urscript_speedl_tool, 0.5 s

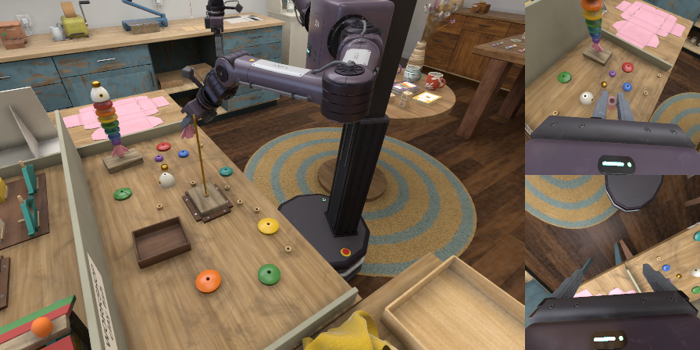R -173 317 1226, -1 100 0, 12 1 -99, 110. L -234 426 813, -63 70 33, 46 0 89, 16. Camera 626, 0 61 79, 100 0 0

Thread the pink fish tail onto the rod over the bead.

speedl(in_tool([0.000, 0.000, 0.000, 0.00, 0.00, 0.00]), a=5) # right
rq_move(0) # right
speedl(in_tool([0.069, -0.081, -0.204, 0.05, -0.01, -0.06]), a=5) # left
rq_move(227) # left
